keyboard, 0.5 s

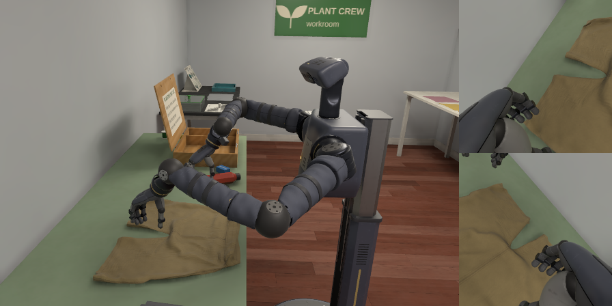R -98 572 1318, 10 99 2, -97 10 -22, 56, tips 15 12 125, 21 82 125, 4 83 125, -13 83 122, -28 85 109. L -236 589 1017, 1 100 -2, 85 -2 -52, 54, tips 15 -13 125, 21 -81 125, 4 -82 125, -13 -82 121, -28 -84 109. Base. Camera 1588, 1 33 94, 100 -2 0

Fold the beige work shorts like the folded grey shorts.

R> d57 r14 s26 l2 z5 thumb 0 -1 0 middle 0 2 0 little 1 1 0 L> d28 r29 s20 k1 e5 l1 z3
